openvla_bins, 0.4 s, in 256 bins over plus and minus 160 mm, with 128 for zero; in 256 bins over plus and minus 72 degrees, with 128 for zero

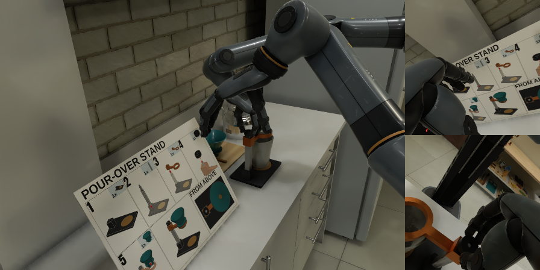R 144 -17 1017, 3 89 46, 84 22 -49, 22, tips 16 29 123, 25 68 124, 6 67 124, -14 64 121. L 70 -17 654, 5 89 45, 97 6 -23, 96, tips 17 13 122, 29 -106 123, 6 -107 125, -18 -107 121. Base. Camera 1466, -5 -89 -45

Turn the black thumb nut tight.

127 127 129 131 202 166 17 128 129 128 128 127 128 128 127 128 128 127 128 128 128 128 128 128 128 255 128 128 128 128 128 128 128 128 128 128 128 128 128 128 128
